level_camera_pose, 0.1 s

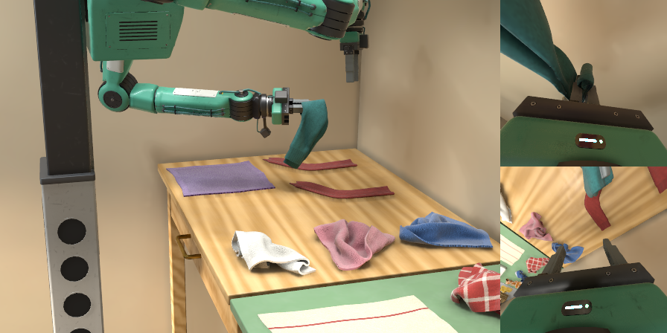R 278 362 1972, 5 99 -16, 27 14 95, 75. L 184 457 2040, 100 -1 -7, 6 -48 87, 7. Base. Camera 846, 0 30 95, 100 0 0
R569590743505599484527514595075 L546614760600499493506452587007 B500500500

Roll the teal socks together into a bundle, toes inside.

R569591743 L546615761600501494506466594006
